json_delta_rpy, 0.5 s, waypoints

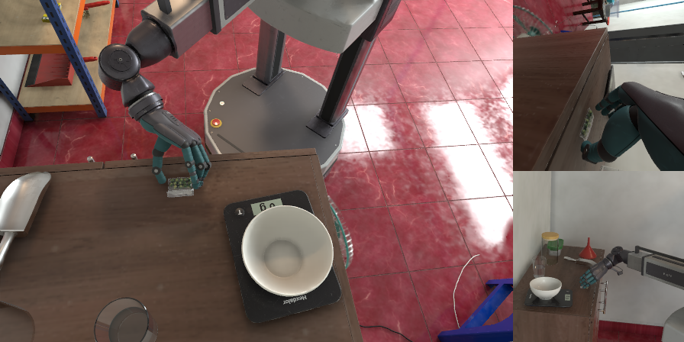R 656 171 22, 58 42 -70, -55 83 5, 58, tips 15 11 122, 21 85 123, 4 84 123, -13 84 120, -28 85 106. Camera 852 459 636, -43 -26 -86, -62 79 7

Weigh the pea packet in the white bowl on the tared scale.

{"arm": {"position": {"x": -0.1, "y": -0.8, "z": -10.0}, "grip": 0.47, "thumb": {"thumb_x": 0.2, "thumb_y": 6.8, "thumb_z": -0.9}, "index": {"index_x": 0.0, "index_y": -3.6, "index_z": 0.5}, "middle": {"middle_x": 0.0, "middle_y": -3.6, "middle_z": -0.4}, "ring": {"ring_x": 0.0, "ring_y": -2.4, "ring_z": 0.0}, "little": {"little_x": 0.0, "little_y": -1.6, "little_z": 0.6}}}
